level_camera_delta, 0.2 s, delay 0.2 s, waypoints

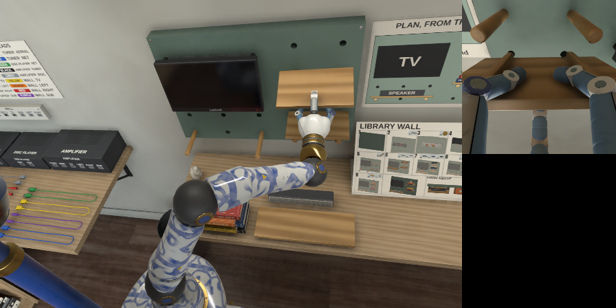R 134 647 782, 19 -17 97, -87 -48 9, 27, tips 0 -26 148, 24 15 148, -8 6 139. Base. Camera 1186, -13 73 67, 98 18 0

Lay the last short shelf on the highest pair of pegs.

R500500520500500500485t500505499i490506498m512491491 B500500500
